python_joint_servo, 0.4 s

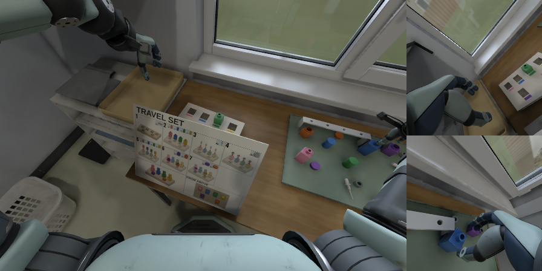R joints 123 36 -42 72 -8 -9 22, 442 -694 868, 1 0 -100, 46 -89 0, 50, tips 13 8 105, 20 70 105, 5 71 106, -9 34 55. L joints 156 25 39 101 39 -22 -29, 534 146 1109, 0 1 -100, -96 29 0, 50, tips 13 -8 105, 20 -70 105, 5 -70 105, -8 -33 55. Torso joints 681. Base. Head 0 57. Camera 124 -2 1401, 54 0 -84, 0 -100 0
right.servo_j([2.155, 0.628, -0.732, 1.251, -0.139, -0.165, 0.387])
right.gripper.move(0.050)
right.move_thumb(0.013, 0.008, 0.105)
right.move_index(0.020, 0.070, 0.105)
right.move_middle(0.005, 0.071, 0.106)
right.move_ring(-0.009, 0.034, 0.055)
left.servo_j([2.720, 0.445, 0.675, 1.771, 0.675, -0.392, -0.513])
left.gripper.move(0.050)
left.move_thumb(0.013, -0.008, 0.105)
left.move_index(0.020, -0.070, 0.105)
left.move_middle(0.005, -0.070, 0.105)
left.move_ring(-0.008, -0.033, 0.055)
torso.move(0.681)
base.move(0.000, 0.000, 0.000)
head.move(0.000, 1.000)

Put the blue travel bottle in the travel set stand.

right.servo_j([2.116, 0.655, -0.716, 1.228, -0.185, -0.132, 0.338])
right.move_ring(-0.009, 0.034, 0.054)
left.servo_j([2.720, 0.444, 0.676, 1.770, 0.675, -0.393, -0.513])
left.move_index(0.021, -0.070, 0.105)
left.move_middle(0.005, -0.071, 0.105)
